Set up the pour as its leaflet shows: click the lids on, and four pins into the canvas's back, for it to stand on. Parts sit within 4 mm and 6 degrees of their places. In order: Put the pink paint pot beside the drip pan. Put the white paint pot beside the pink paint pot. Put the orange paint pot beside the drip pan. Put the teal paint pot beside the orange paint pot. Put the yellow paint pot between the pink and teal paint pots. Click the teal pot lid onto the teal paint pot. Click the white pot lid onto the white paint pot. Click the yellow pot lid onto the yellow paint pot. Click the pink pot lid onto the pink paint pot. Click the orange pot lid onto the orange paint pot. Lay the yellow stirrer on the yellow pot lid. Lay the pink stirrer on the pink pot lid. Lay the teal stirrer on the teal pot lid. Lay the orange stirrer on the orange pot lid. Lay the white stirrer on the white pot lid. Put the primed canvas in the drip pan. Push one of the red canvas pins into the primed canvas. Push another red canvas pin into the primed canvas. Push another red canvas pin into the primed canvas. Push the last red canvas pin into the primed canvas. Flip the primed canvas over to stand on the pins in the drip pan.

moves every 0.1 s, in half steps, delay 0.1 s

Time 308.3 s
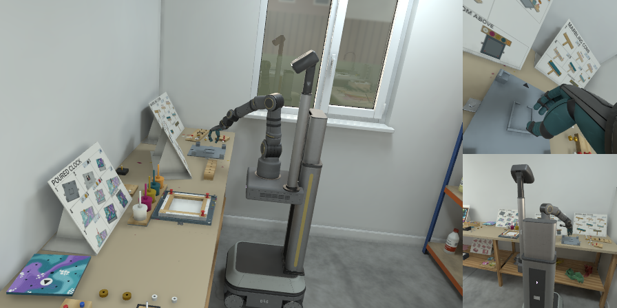C520 R491677807496600502417496556023t512521604i518557605m503558605e566597746

R534500631499530499500
R534500631499530499500e500518581
R534500631499530499500
R533498634500530500500
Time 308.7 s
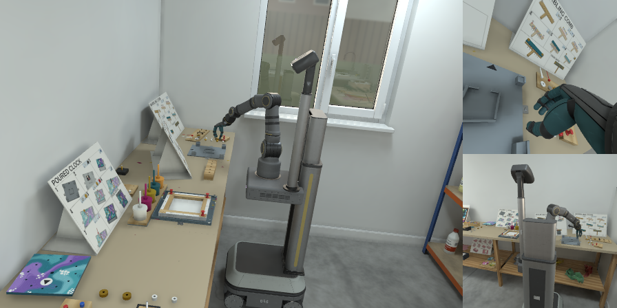C520 R497678830498600501429498570023t512521604i518557605m503558605e565600761

R532498632500530500500
R534500631500530497500
R532500629500530497500
R528506622500528497500
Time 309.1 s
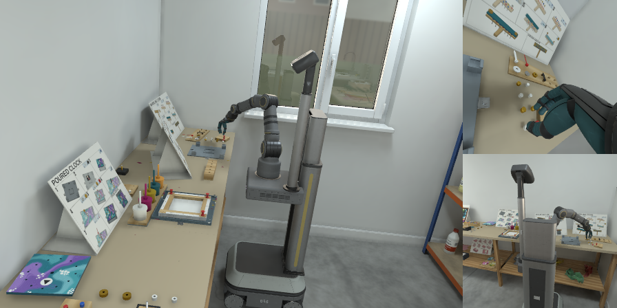C520 R504677854499600500443499582023t512521604i518557605m503558605e562606774

R525510606500524500500
R514520570500516500500
R505524536
R498522510
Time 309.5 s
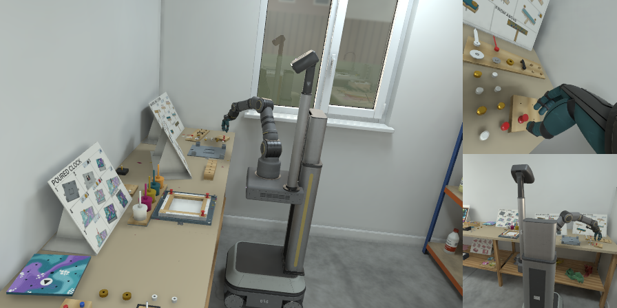C520 R508680871499600499455500589023t512521604i518557605m503558605e559613783

hold
hold
hold
hold
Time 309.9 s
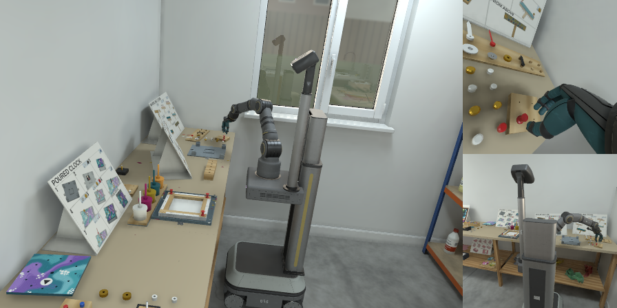C520 R508682872499600500455500589023t512521604i518557605m503558605e558614784

hold
R499500499
R499500496
hold
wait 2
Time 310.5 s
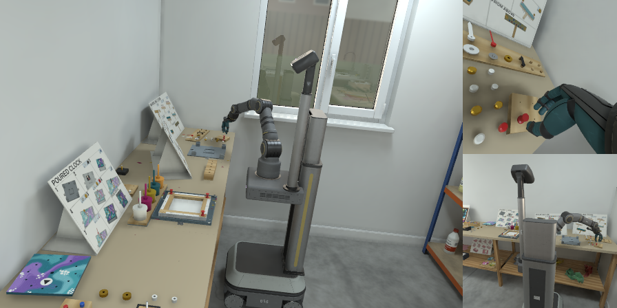C520 R508682871499600500455500589023t512521604i518557605m503558605e558614783

R496522498
R492542497501502499500
R490550495
R492540497
R495524497
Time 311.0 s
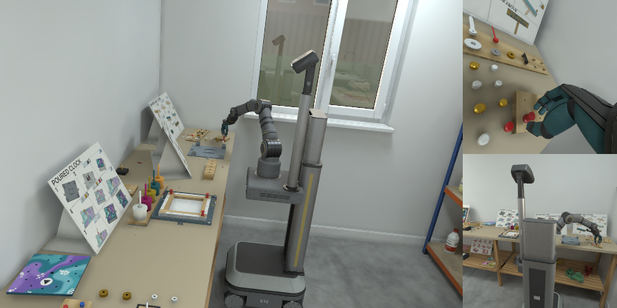C520 R507688871500600500455500589023t512521604i518557605m503558605e557615784

R497512500499500499500
hold
hold
hold
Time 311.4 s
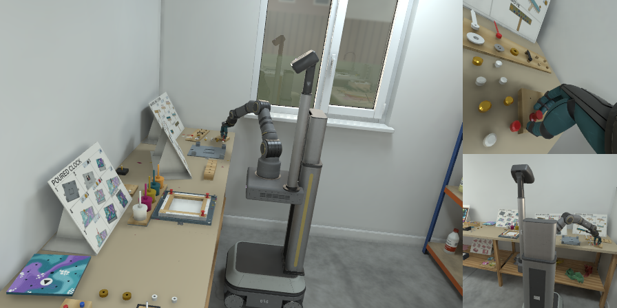C520 R506691871500600500456500590023t512521604i518557605m503558605e556616785

Rt500502500i499498500m500497500
Rt500505500i499496500m500495500
Ri500496500m500495500
Rt500504500i500495500m500495500
Rt500504500i500495500m500495500
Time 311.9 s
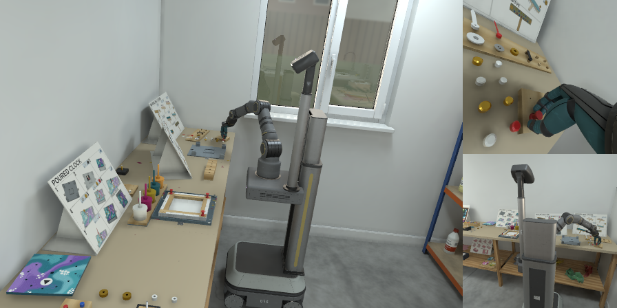C520 R506691871500600500456500590015t513525604i518553605m503553605e556616785

Ri500495500m500495500
Rt500504500i500495500m500494500
Rt500504500i500495500m500494500
Rt500504500i500495500m500494500
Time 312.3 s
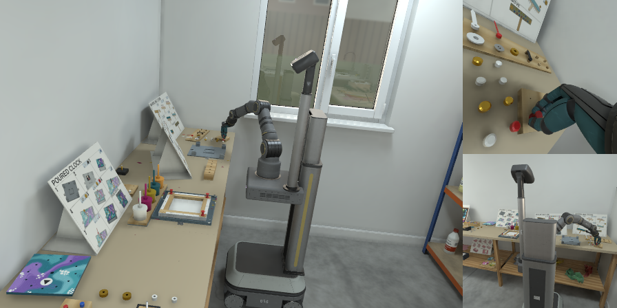C520 R506691871500600500456500590006t513529604i518548605m503547606e556616785

Rt500500499i500495500m500498499
Rt500504499i500497499m501497498
Rt501509497i499495497m501497497
Ri499496497
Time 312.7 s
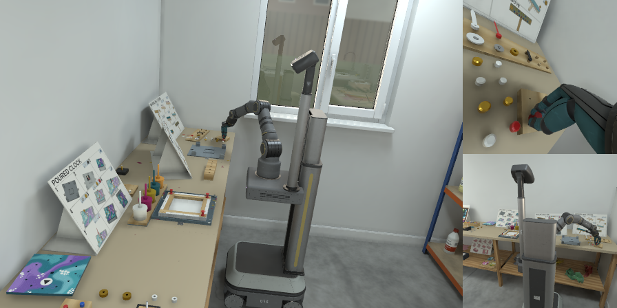C520 R506691871500600500456500590004t512528605i518545606m503546606e556616785

hold
Rt501508498i500497498
R499500499t501507498
hold
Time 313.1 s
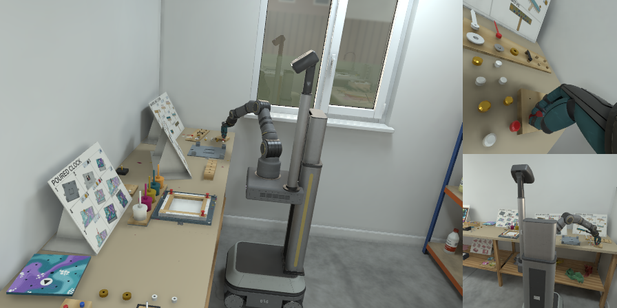C520 R506691871500600500456500590003t513530604i518546605m504547606e556616785

hold
R499470499
R497440497500498500500
R492414488501492501500
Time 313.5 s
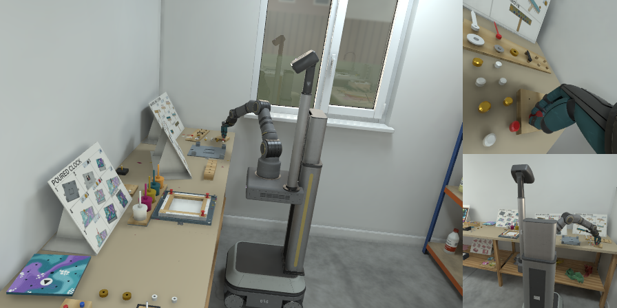C520 R506689871500600500455500590003t513531604i518546605m504547606e556615784

R483416475501484501500
R473440457503472500500
R463470447504462502500
R461492441504458502500
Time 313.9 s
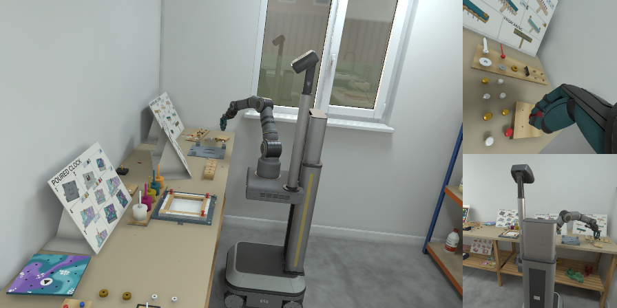C520 R502675864500600502443498582003t513531604i518546605m504547606e560610779

R460498440504456502500
R460500437504456502500m500495498e527492494
R458500435504456502500t501507498i499495498e527494497
R458500438504456502500t501506498i500496498
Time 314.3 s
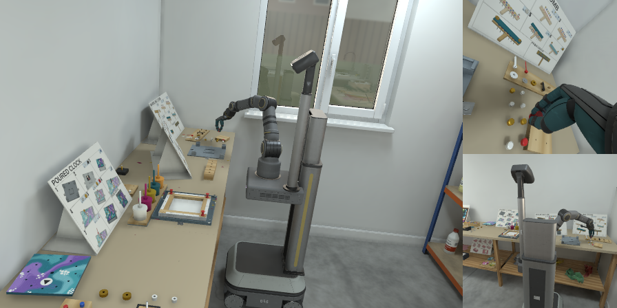C520 R496675855498600504425496566003t513531604i518546605m503546606e563608777

R458500438503456500500t501507498i500495498
R458500438503456500500t500506498i500496499
R458500438504456502500
R458500438504456502500
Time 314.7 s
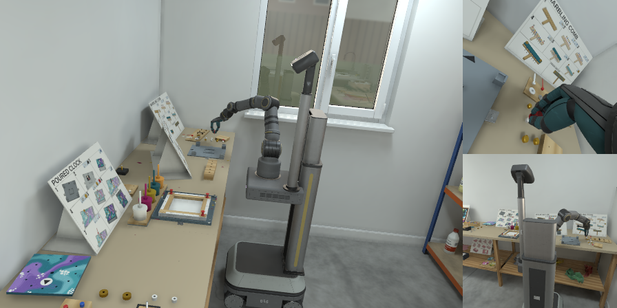C520 R488675842496600507409494540002t513531604i518546605m503546606e567608778

R460500437504456502500
R460500437504458502500
R460500440503458503500
R458500438501456501500
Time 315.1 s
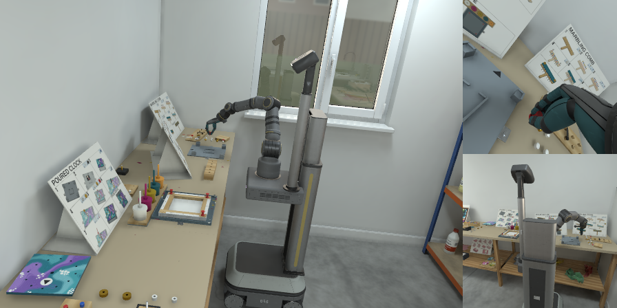C520 R481675831493599508401492515002t513531604i518545605m503546606e569609779

R460500440503456500500
R458500438504456502500
R458500438504456502500
R460500440504456502500
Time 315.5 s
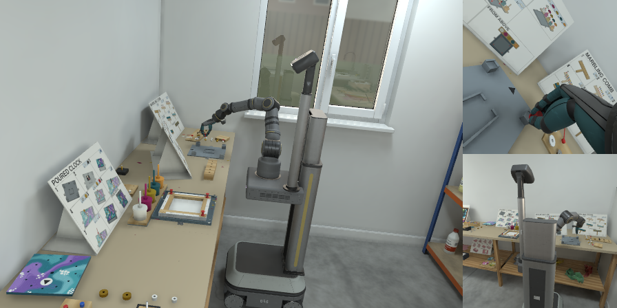C520 R473675820490599508401491488002t513531604i518545605m503546606e568611782

R462500443504460502500
R467500451504466502500
R473500460501474501500
R484500476500484500500
